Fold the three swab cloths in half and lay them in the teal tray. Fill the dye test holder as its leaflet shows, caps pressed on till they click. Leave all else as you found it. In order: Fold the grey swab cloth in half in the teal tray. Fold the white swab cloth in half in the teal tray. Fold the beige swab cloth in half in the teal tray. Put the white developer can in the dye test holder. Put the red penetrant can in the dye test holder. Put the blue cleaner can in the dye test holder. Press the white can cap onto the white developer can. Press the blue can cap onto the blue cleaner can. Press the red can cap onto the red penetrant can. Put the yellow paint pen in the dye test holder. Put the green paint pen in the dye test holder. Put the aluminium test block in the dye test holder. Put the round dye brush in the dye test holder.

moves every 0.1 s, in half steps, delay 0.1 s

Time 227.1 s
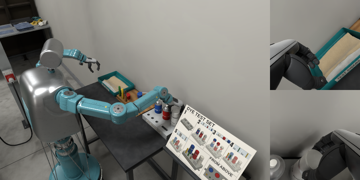C535 R561724500502599511600498497051t514513624i521578625m504579626e474684456 L411712630512599507415514449033t515477624i521429625m504429625e321681649

Rt501496500m500505500
Rt501500500i500501500m501501500
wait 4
Rm500499500
hold
hold
R500486500
R500470500
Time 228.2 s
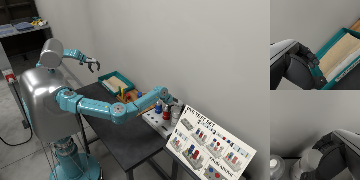C535 R561723500502599511600498497061t515509624i521585625m504585626e474683456 L411712630512599507415514449033t515477624i521429625m504429625e321681649

R500464502
R497466503
R491468512
R485472521502502500500
R479480530502504500500
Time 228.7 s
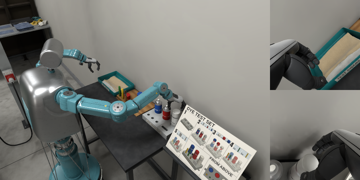C535 R560714502502599511600498497061t515509624i521585625m504584626e475680457 L411712630512599507415514449033t515477624i521429625m504429625e321681649

R474486535502504502500e502490502
R470490542502504502500
R468492544502504500500
R467498548500504500500
R466500550500506500500
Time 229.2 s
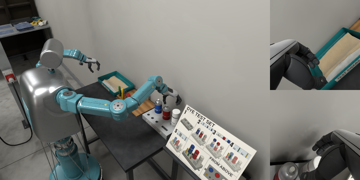C535 R552711513502599513600499493061t515509624i521585625m504584626e475679458 L411712630512599507415514449033t515477624i521429625m504429625e321681649

R464502551498506500500
R463502553498504500500
R463500555498504500500
R461500557498506500500
R461500557498506500500e506496536
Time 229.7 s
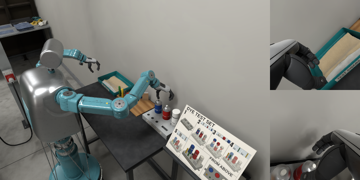C535 R543711527503599511599498488061t515509624i521585625m504584626e477680465 L411712630512599507415514449033t515477624i521429625m504429625e321681649

R460502559498506500500e505494540
R460502559496506499500
R460502559496506499500
R460502561498504500500
R460502561498504500500
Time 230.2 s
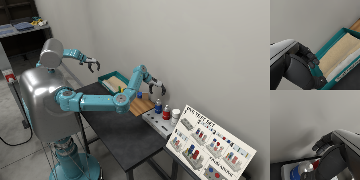C535 R532712543505600509598497482061t515509624i521585625m504584626e478680477 L411712630512599507415514449033t515477624i521429625m504429625e321681649

R460506561498506500500
R462512559498506500500
R464518560e494500554
R466520560500504500500
R466520560500504500500
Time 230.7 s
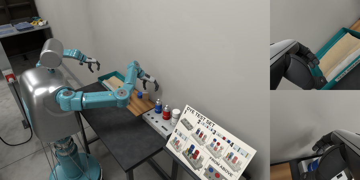C535 R522715559506600507598496478061t515509624i521585625m504584626e476681492 L411712630512599507415514449033t515477624i521429625m504429625e321681649

R464522560498504502500
R464520560498504500500
R466520558500504500500
R466520558500504500500
R467520556
